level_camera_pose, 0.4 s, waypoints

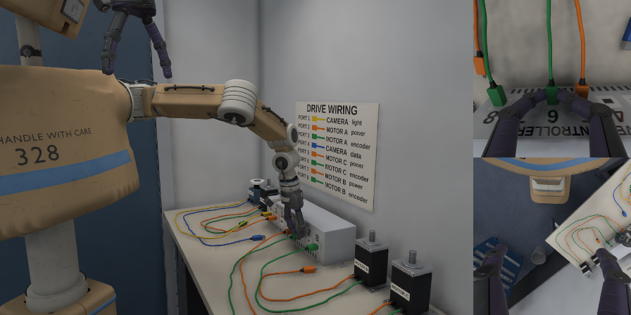R -170 -50 615, 5 100 -3, 46 0 89, 126, tips 0 -74 146, 0 74 147. L 175 423 966, 14 99 2, -34 3 94, 10, tips 0 14 144, 0 -13 146. Base. Camera 1329, 0 18 98, 100 2 0
R458487404505600497546500589126t500500500i500500500 L544606492514599502466503594010t500500500i500500500 B500500500

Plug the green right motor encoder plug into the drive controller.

R457487404 L543606491514599502466503594018t500504500i500497500
